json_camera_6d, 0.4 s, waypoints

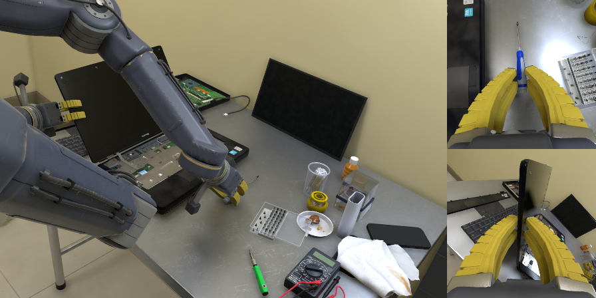R -378 -96 1060, 32 -21 92, 91 -22 -36, 10. L 22 114 1055, 27 42 86, 81 38 -44, 15. Camera 1428, 11 -84 -54
{"right": {"position": [-0.378, -0.096, 1.060], "rotation": [-0.276, -0.954, -0.121, 0.907, -0.217, -0.362], "gripper": 0.010}, "left": {"position": [0.022, 0.114, 1.055], "rotation": [0.519, -0.820, 0.240, 0.811, 0.384, -0.441], "gripper": 0.015}}

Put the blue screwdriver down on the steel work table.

{"right": {"position": [-0.377, -0.096, 1.060], "rotation": [-0.277, -0.953, -0.124, 0.911, -0.220, -0.348], "gripper": 0.007}, "left": {"position": [0.022, 0.115, 1.055], "rotation": [0.518, -0.823, 0.235, 0.812, 0.385, -0.440], "gripper": 0.028}}
